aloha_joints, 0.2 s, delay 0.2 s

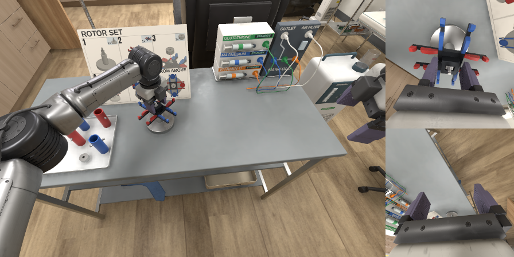R joints -26 127 31 109 -59 78 -41, 454 -363 291, 1 1 -100, -96 27 -1, 94. L joints 88 18 -88 60 88 -90 93, 668 123 115, 0 0 -100, 78 -63 0, 47. Torso joints 296. Base. Camera 232 -2 584, 57 -1 -82, -2 -100 0
[1.532, 0.311, -1.540, 1.049, 1.528, -1.566, 1.626, 0.51, -0.455, 2.220, 0.540, 1.897, -1.023, 1.369, -0.709, 1.00, 0.296, 0.000, 0.000, 0.000]

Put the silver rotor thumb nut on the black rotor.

[1.584, 0.451, -1.514, 1.251, 1.484, -1.561, 1.778, 0.51, -0.456, 2.220, 0.539, 1.903, -1.025, 1.364, -0.705, 1.00, 0.297, 0.000, 0.000, 0.000]
